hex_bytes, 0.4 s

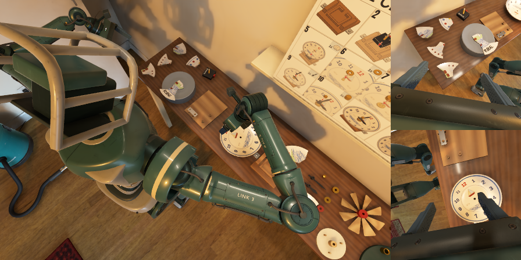R 91 727 309, -22 97 13, 73 8 68, 87. L -366 702 701, 64 77 -3, -6 1 -100, 110. Base. Camera 906, -6 93 37, 100 6 0

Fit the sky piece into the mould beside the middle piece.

29F8566FF7C677782F349800800800800800800000800800800
